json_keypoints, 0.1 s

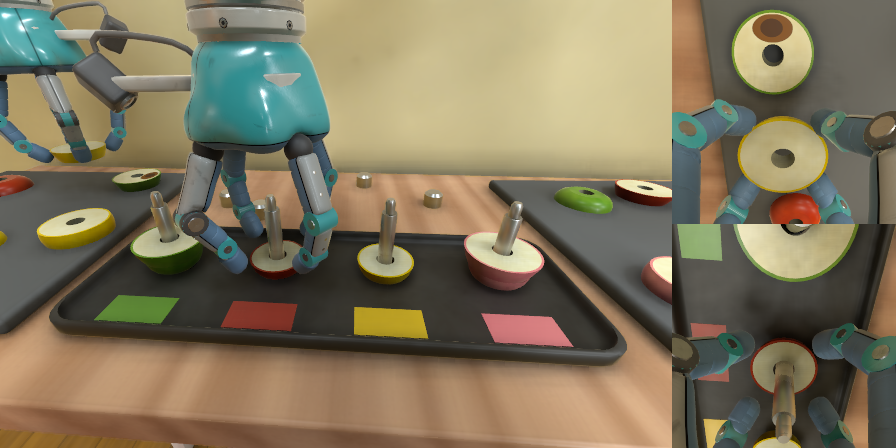R 354 37 33, -1 0 -100, 68 -73 0, 50, tips 0 -32 123, 31 0 123, 0 31 123, -31 0 123. L 512 283 63, 0 -1 -100, -75 -66 1, 47, tips 0 30 123, 31 0 123, 0 -30 123, -29 0 123. Base. Head -2 30. Camera 168 -3 153, 86 -3 -50, -3 -100 0
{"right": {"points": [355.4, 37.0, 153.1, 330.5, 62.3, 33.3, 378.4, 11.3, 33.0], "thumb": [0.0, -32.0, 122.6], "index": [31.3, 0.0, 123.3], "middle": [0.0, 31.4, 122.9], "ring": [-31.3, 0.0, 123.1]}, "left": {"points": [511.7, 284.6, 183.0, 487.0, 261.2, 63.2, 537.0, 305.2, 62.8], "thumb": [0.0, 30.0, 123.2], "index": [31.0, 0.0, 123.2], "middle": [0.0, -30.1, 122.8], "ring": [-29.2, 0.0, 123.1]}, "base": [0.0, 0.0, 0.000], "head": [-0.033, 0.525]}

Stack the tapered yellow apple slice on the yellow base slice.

{"right": {"points": [357.2, 33.0, 191.8, 329.2, 61.6, 71.9, 383.2, 4.0, 71.6], "thumb": [0.0, -35.2, 122.5], "index": [36.6, 0.0, 123.2], "middle": [0.0, 35.8, 122.8], "ring": [-36.6, 0.0, 123.0]}, "left": {"points": [493.6, 250.2, 190.5, 474.1, 231.8, 70.6, 513.4, 265.8, 70.3], "thumb": [0.0, 28.2, 123.2], "index": [27.3, 0.0, 122.3], "middle": [0.0, -26.3, 121.7], "ring": [-24.9, 0.0, 121.7]}, "base": [0.3, 0.0, 0.000], "head": [-0.030, 0.524]}
